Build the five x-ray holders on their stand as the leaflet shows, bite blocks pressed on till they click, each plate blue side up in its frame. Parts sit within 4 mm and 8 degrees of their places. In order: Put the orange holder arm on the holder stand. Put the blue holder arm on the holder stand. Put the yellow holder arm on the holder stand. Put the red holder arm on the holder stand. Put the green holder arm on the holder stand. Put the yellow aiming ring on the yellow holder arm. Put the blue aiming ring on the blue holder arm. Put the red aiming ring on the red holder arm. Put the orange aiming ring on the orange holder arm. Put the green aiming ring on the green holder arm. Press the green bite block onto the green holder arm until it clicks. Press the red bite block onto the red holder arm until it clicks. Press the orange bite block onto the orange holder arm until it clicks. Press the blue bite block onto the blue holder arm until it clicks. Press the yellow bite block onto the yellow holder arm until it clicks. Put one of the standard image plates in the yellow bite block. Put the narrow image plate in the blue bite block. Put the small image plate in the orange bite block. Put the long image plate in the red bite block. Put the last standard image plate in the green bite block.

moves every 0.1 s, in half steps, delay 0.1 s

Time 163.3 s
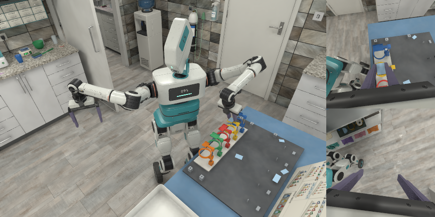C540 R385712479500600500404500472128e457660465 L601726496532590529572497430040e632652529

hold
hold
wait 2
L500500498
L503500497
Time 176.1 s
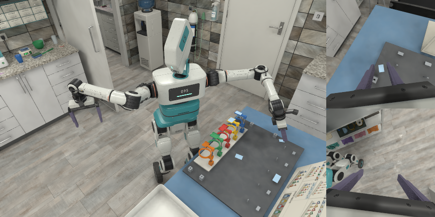C540 R385712479500600500404500472128e457660465 L684756481541591490478500403045e656685562

L502530500
L500526500
L500518500e502516500
L500508500e501512502
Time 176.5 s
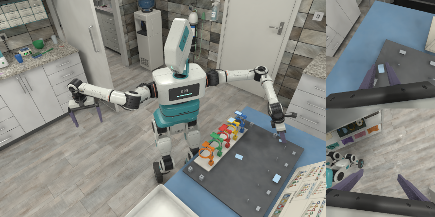C540 R385712479500600500404500472128e457660465 L684763481541591491478500403036e657688561

hold
hold
L500500500500500500464
hold
hold
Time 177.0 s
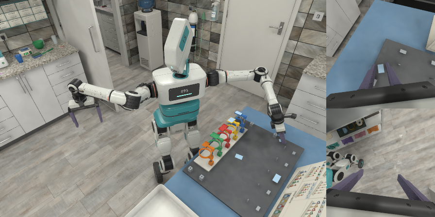C540 R385712479500600500404500472128e457660465 L684763481541591490478500403036e657688562

hold
hold
hold
L498492500
L498478500
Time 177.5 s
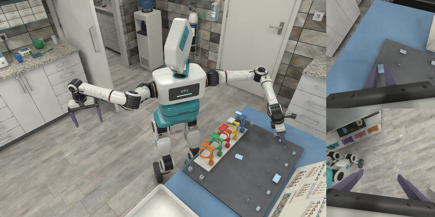C540 R385712479500600500404500472128e457660465 L684763481541591491478500403021e657688562

L485462501500494500500
L464452506500482500500
L440448508500466502500
L421448510499452506500
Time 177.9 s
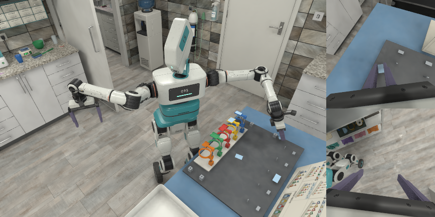C540 R385712479500600500404500472128e457660465 L679755482541591494487499401021e656686560

L410450513498440508500
L406450514500432508500e485462445
L404450516502428509500
L402448515502426509500
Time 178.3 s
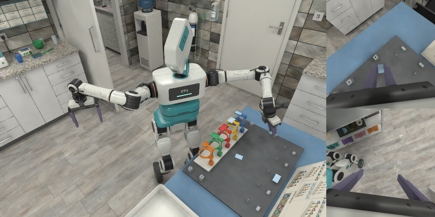C540 R385712479500600500404500472128e457660465 L662745485537593508526498403021e654680552

L400450513502426511500e476462453
L400450513501426513500e474454463
L398448512503428513500e473452469
L398448512505430512500e475454477
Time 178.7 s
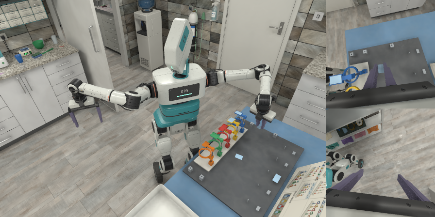C540 R385712479500600500404500472128e457660465 L638732488518595526577503437021e648669541

L405450510505436512500e479464485
L414456508504446509500
L431466506502460509500
L454476503502476507500
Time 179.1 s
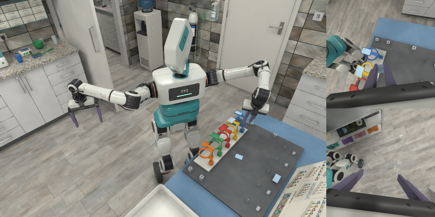C540 R385712479500600500404500472128e457660465 L620723490500595532596510473021e645664539

L475486500501488504500
hold
L498500501
hold
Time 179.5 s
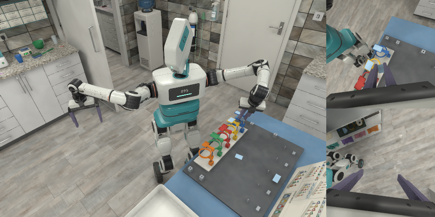C540 R385712479500600500404500472128e457660465 L613719490493594533598513484021e644663538

hold
B500500497
B500500488
B500500475
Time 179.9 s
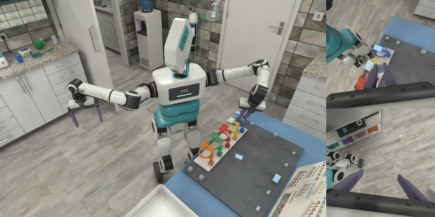C540 R384712480500600500404500473128e456660465 L613719490493594533598513483021e644663537

R498500501 L499500498 B500500462
B500500451
B500500442
R500500502 B500500434
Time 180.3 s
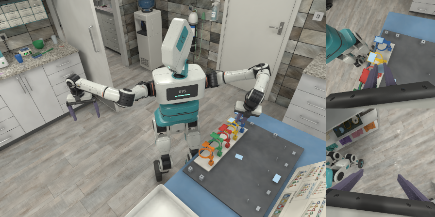C540 R376712495500600500401500483128e446660472 L605719480496594533595513473021e641663525

L498500500 B500500429
R500502502 B500500426
B500500426
B500500428
